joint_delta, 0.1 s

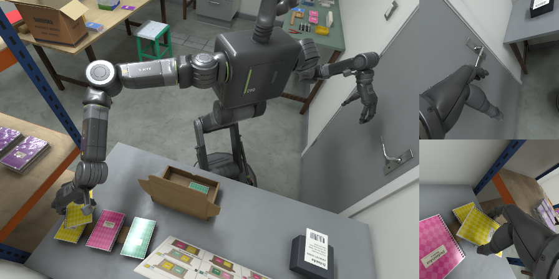R joints 89 102 -114 86 50 -66 96, 208 -753 911, -6 -1 -100, -9 -100 2, 83, tips 15 -1 125, 24 97 126, 7 97 125, -10 43 56, -22 42 51. L joints -29 41 65 139 72 -98 3, 226 439 1046, 0 0 -100, -100 0 0, 96, tips 15 12 123, 21 -106 124, 4 -106 125, -13 -107 122, -28 -104 102. Torso joints 360. Base. Camera 616 -478 1689, -55 28 -79, 37 93 8

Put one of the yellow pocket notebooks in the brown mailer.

R469631535670433582382485t500518501i499493501m500492500r500499501l500500500 L501501498499499501500500 B500500500
